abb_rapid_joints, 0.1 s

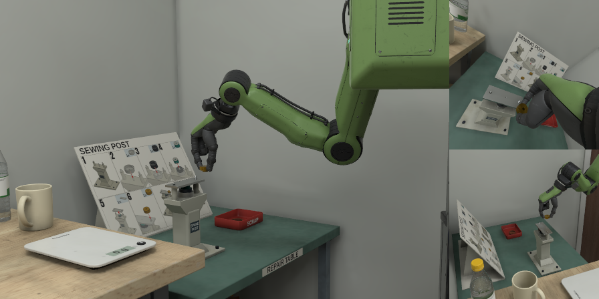R joints 7 25 119 -98 45, 472 -323 1017, 0 0 -100, 75 -66 0, 11, tips 15 30 124, 16 66 125, 7 45 63, -10 43 56. Torso joints 840. Base. Camera 161 1093 1265, 18 -97 -14, -98 -18 -2
MoveAbsJ [6.6,25.0,119.2,-98.2,44.6], vmax, fine, tool0;
g_MoveTo 10.5;
Set_thumb [15.4,29.7,123.8];
Set_index [15.8,65.7,125.3];
Set_middle [6.5,44.8,62.8];
Set_ring [-10.5,43.0,56.0];
Set_torso [840.1];
Set_base [0.0,0.0,0.0];

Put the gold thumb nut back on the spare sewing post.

MoveAbsJ [10.7,25.5,113.8,-97.3,44.4], vmax, fine, tool0;
g_MoveTo 0.0;
Set_thumb [16.2,41.2,120.5];
Set_index [16.4,54.0,121.4];
Set_middle [6.5,44.8,62.7];
Set_ring [-10.5,43.0,55.9];
